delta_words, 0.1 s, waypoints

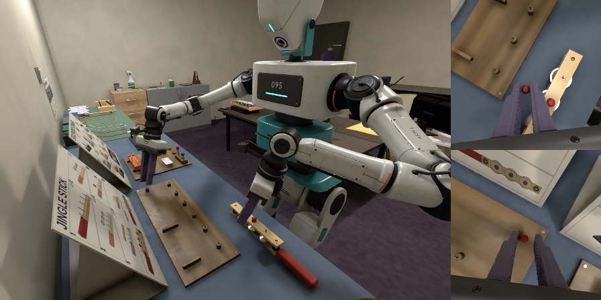R -316 445 729, -19 94 -27, -81 0 58, 27. L 44 424 487, -35 93 12, 32 0 95, 14. Base. Camera 1283, -1 40 92, 100 1 0

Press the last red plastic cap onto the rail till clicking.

R right 0 tipaway 0 L right 76 near 18 ccw 1 tipright 1 close 14 B500500500
